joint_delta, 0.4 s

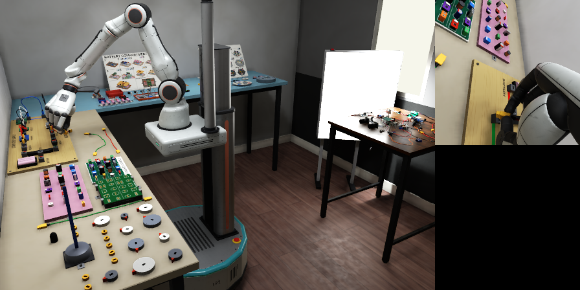R joints 31 15 118 -109 -55 57, 564 -146 942, 26 -15 -95, 48 87 -1, 0, tips 25 54 154, 26 78 156, 9 64 89, -15 61 79, -31 59 72. Torso joints 529. Base. Camera 606 1560 1516, -41 -82 -39, -89 45 -2

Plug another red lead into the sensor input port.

R474464586725681234501t502515492i503484491m500500500r500501500l501499501 B500500500
